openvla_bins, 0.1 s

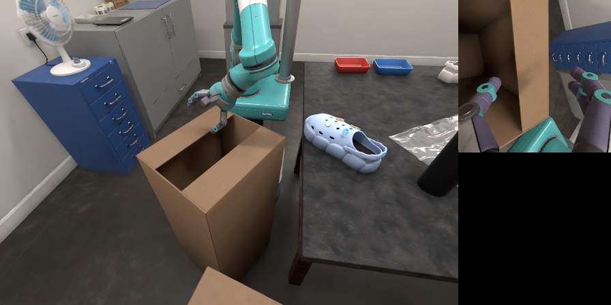R -72 -103 621, -60 42 68, -61 -79 -5, 82, tips 0 -48 122, 10 48 123, -10 48 123. Camera 1199, -6 -72 -69

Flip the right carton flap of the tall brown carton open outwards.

124 134 139 128 128 128 197 128 128 128 128 128 128 128 128 128
